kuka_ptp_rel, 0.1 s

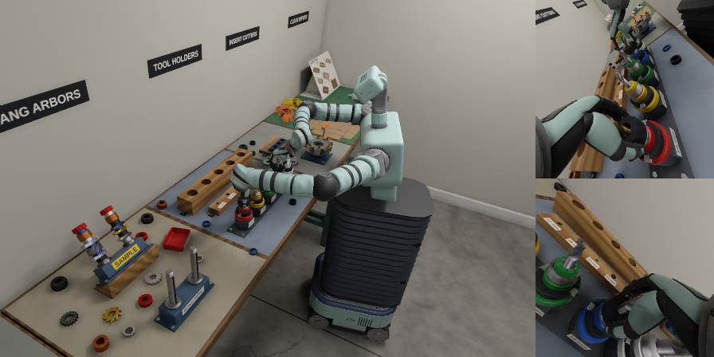R joints 102 18 -74 97 107 -134 163, 473 79 132, 0 0 -100, 95 -32 0, 42, tips 14 12 105, 20 66 106, 6 67 106. L joints 83 84 -76 77 158 -80 -50, 551 369 132, 0 0 -100, -27 96 0, 42, tips 14 -12 105, 20 -66 105, 5 -67 105. Torso joints 184. Base. Camera 254 1501 1002, 15 -82 -55, -97 -22 6

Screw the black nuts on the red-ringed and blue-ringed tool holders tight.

R: GRIP(27.4)
R: SET_thumb({thumb_x -1.2, thumb_y -10.4, thumb_z 3.1})
R: SET_index({index_x 0.2, index_y 6.0, index_z 1.2})
R: SET_middle({middle_x 0.2, middle_y 6.0, middle_z 1.6})
L: GRIP(27.5)
L: SET_thumb({thumb_x 1.0, thumb_y 10.0, thumb_z 4.0})
L: SET_index({index_x 0.4, index_y -6.1, index_z 1.7})
L: SET_middle({middle_x -0.1, middle_y -5.1, middle_z 2.2})
